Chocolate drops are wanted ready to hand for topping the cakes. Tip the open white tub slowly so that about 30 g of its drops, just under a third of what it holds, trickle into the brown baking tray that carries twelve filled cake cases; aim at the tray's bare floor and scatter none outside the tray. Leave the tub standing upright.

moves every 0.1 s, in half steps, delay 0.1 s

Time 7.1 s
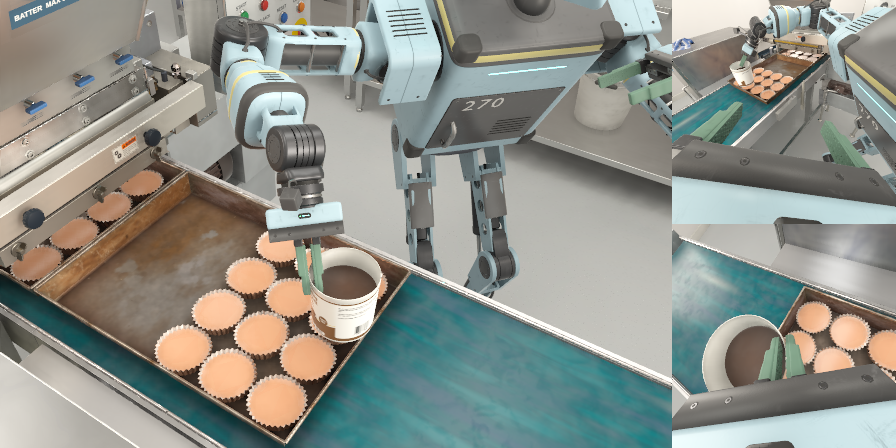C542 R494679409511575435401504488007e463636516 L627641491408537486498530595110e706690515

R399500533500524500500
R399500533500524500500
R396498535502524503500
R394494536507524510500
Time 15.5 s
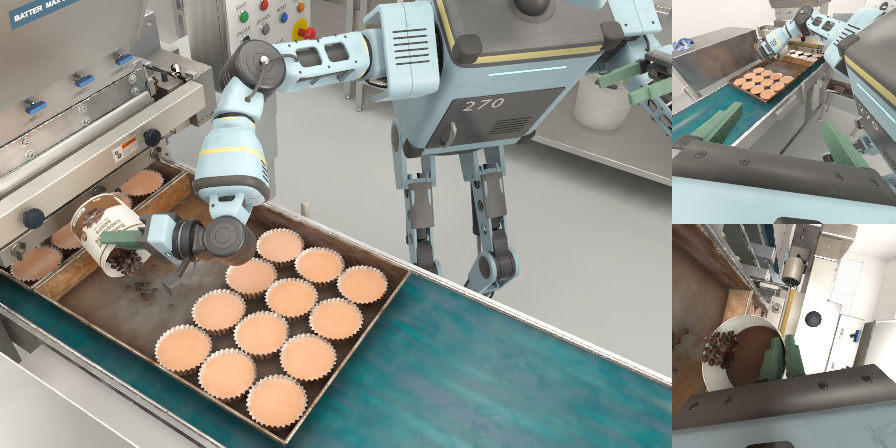C542 R409684442402513514482410459007e470641501 L627641491408537486498530595110e706690515

R522498478
R507498493
R482500517
R493502507
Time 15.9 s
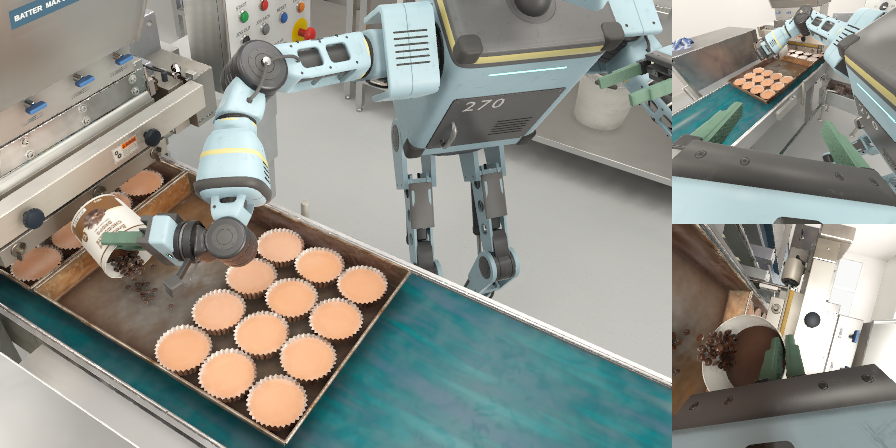C542 R410684441402513515482410459007e470641501 L628641490408537486498530595110e706690515

R518500483
R507498493
R484498515e482510524
R494500509e492506510
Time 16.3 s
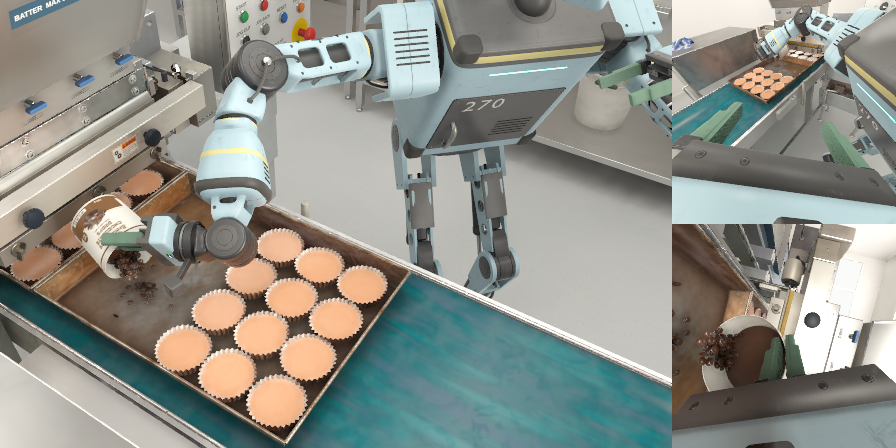C542 R410684441402513514482410459007e470640501 L628642490408537486498530595110e706690515

R517500486
R507498493
R482498517
R488502510
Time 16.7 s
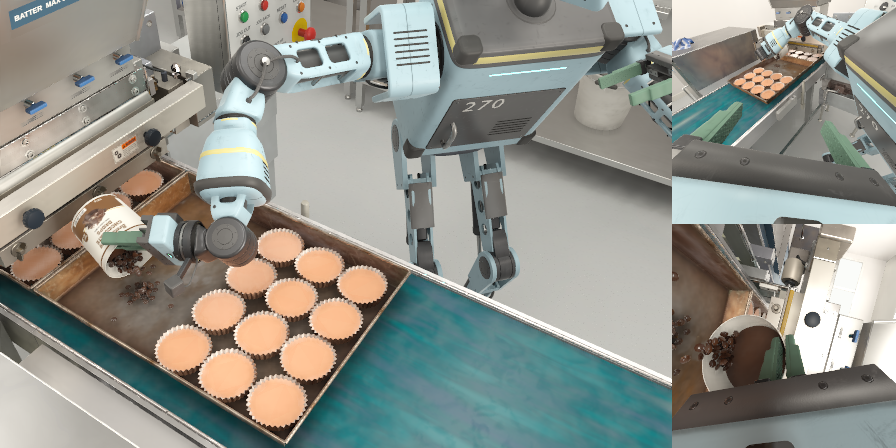C542 R410684441402513515482410459007e470641501 L628641490408537486498530595110e706690515

R513502487
R520498480
R511498491
hold
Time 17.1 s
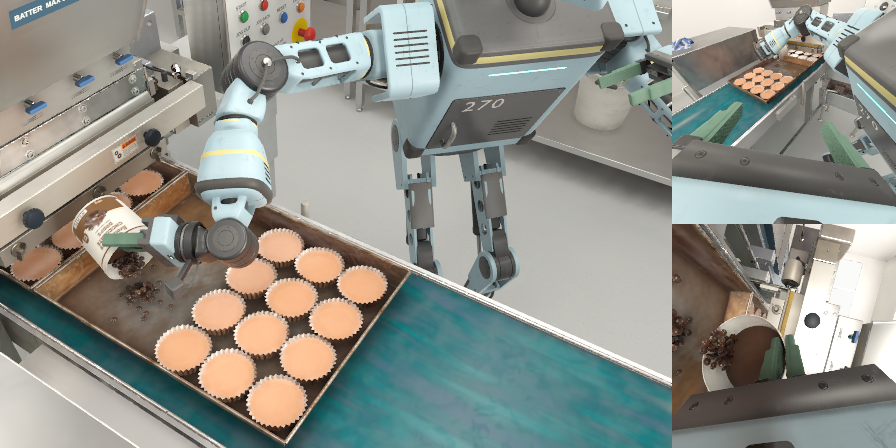C542 R411684440402513514482410459007e470641500 L628641490408537486498530595110e706690515

R498500504
hold
R502500499
hold
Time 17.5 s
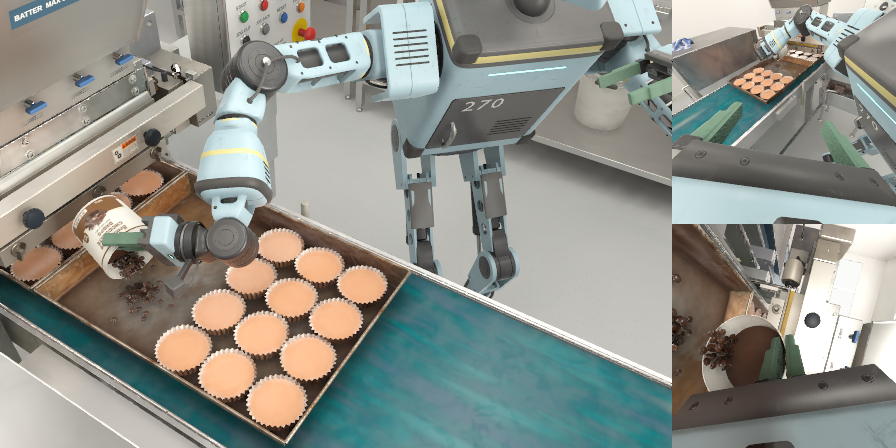C542 R411684440402513514482410459007e470641500 L627641490408537486498530595110e706690515

hold
hold
hold
R487500513
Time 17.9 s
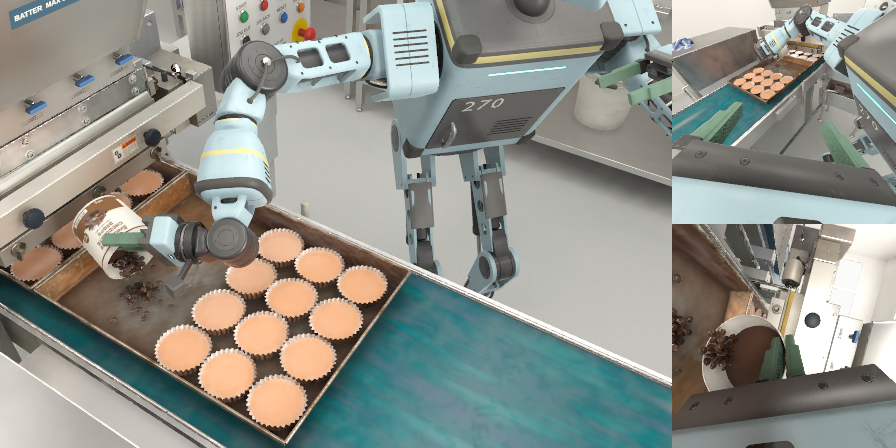C542 R411684440402513514482410460007e470641500 L627641491408537486498530595110e706690515

R477500523
R498500501
R522498478
R509498492
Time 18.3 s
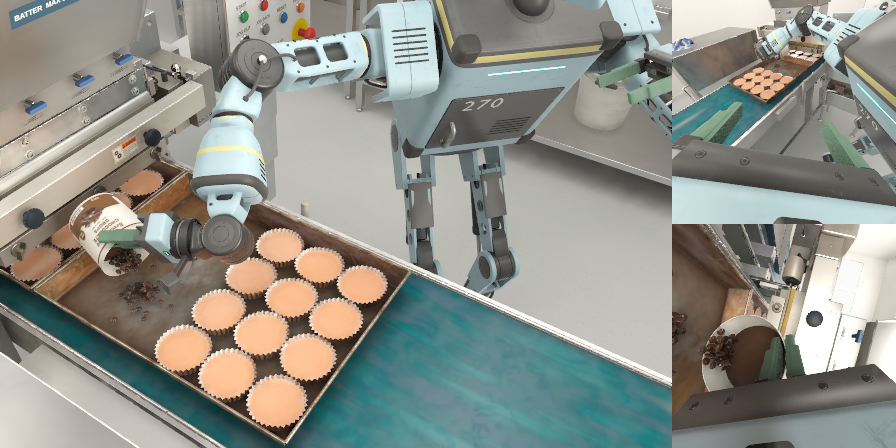C542 R410684441402513514482410460007e469641502 L627641491408537486498530595110e706690515

R482500519
R487502513
R513500487
R520498480
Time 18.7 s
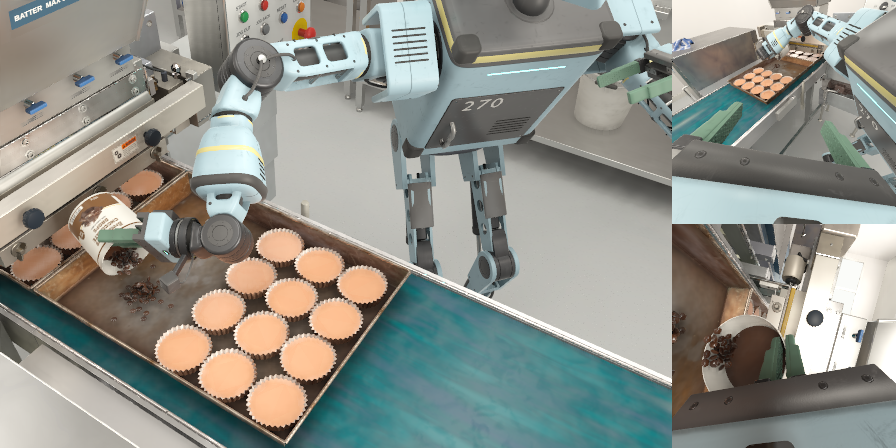C542 R409684442402513514482410460007e469641502 L627641491408537486498530595110e706690515

hold
hold
hold
hold
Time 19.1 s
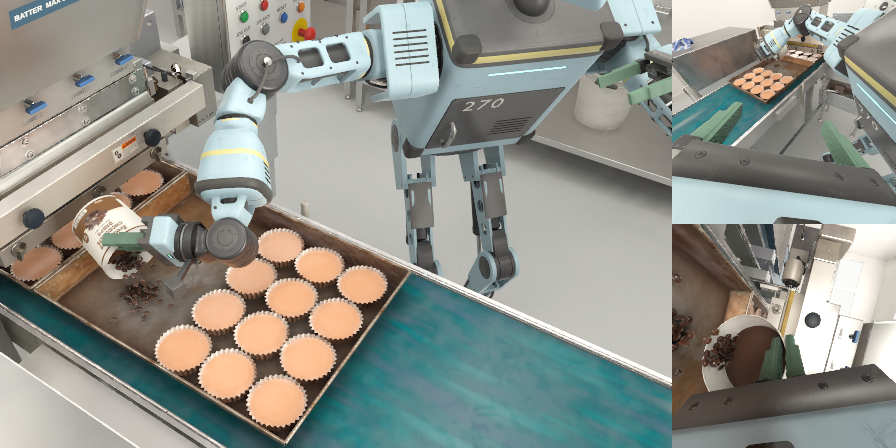C542 R411684440402513514482410460007e471640500 L627641491408537486498530595110e706690515

hold
hold
hold
hold
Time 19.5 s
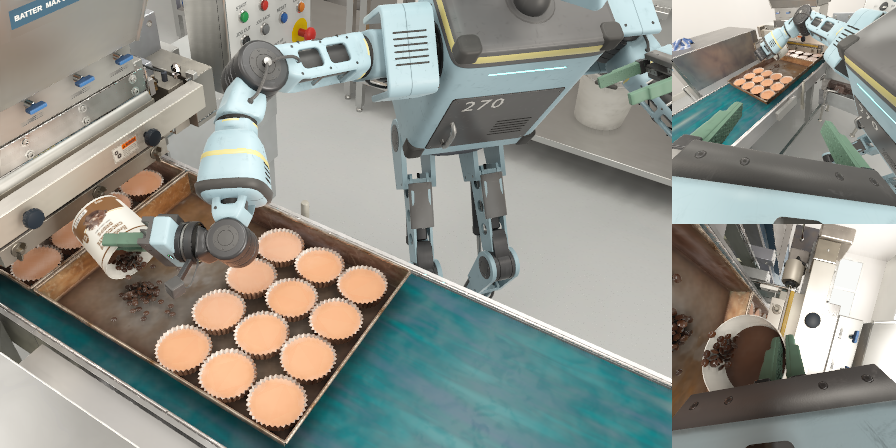C542 R411684440402513514482410460007e471640500 L627641491408537486498530595110e706690515

hold
hold
hold
R500498500498500497500
